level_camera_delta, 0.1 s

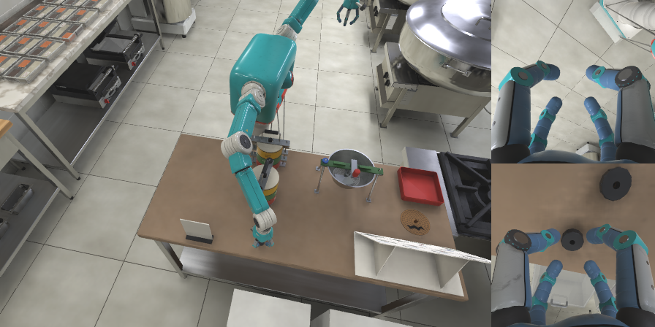R 73 1159 434, 0 100 0, 77 0 -64, 42, tips 0 -28 123, 28 0 123, 0 28 123, -27 0 123. L 535 753 1479, 0 100 0, -35 0 -94, 42, tips 0 28 123, 28 0 123, 0 -28 123, -28 0 123. Base. Camera 1201, 0 81 59, 100 0 0

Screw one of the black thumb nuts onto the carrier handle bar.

R499518500500500500499i500500501m500500500r500500500 L500500500t500500500i499500500m500501500r501500500 B500500500
